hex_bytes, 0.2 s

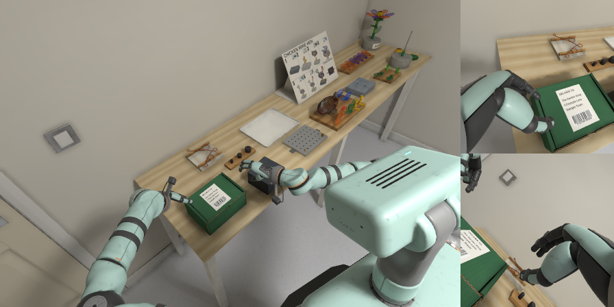R 3 723 611, -55 74 38, -61 -67 42, 34, tips 13 16 105, 18 62 106, 4 63 106. L -205 722 509, 70 68 24, 63 -42 -66, 23, tips 13 -15 104, 12 -64 105, 5 -37 63. Base. Camera 1698, -5 71 70, 100 8 0

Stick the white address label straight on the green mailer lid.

76C80B79F8008008009008008008008008008008008008007AF83B76D800800800B84800800800800800800800800800800800800
